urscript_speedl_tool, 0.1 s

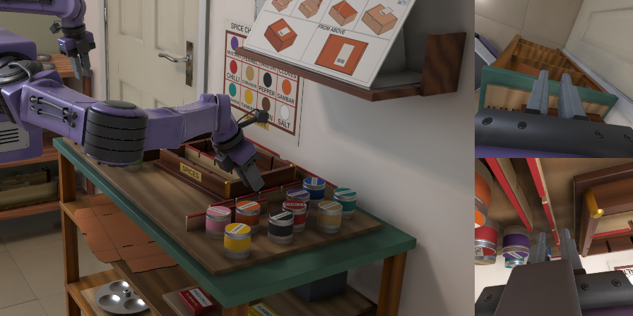R 60 549 1341, 43 84 33, -61 0 80, 21. L -449 463 1939, 11 98 18, 72 -20 66, 18. Base. Camera 1466, 2 35 94, 100 -5 0

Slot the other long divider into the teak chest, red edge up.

speedl(in_tool([0.041, 0.005, 0.060, 0.00, 0.00, 0.00]), a=5) # right
rq_move(198) # right
speedl(in_tool([0.000, 0.000, 0.000, 0.00, 0.00, 0.00]), a=5) # left
rq_move(206) # left
set_base([0.000, 0.000, 0.00])
